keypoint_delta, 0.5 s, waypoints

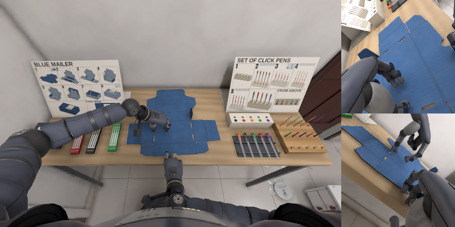R -9 678 189, -3 93 37, -8 -38 92, 29, tips 16 16 107, 16 78 107, 6 44 74, -10 40 66, -22 39 59. L -52 631 353, -1 100 5, -99 0 -16, 32, tips 16 -23 124, 24 -70 125, 6 -69 125, -10 -41 66, -22 -39 59. Base. Head 0 54. Camera 670, 0 81 58, 100 0 0

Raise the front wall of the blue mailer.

R500500501500499502500502494t500501500m500500500r500500500l500500500 L458487566511500500489501499t499491499i499506499m500507499r500500500l500500499 B500500500
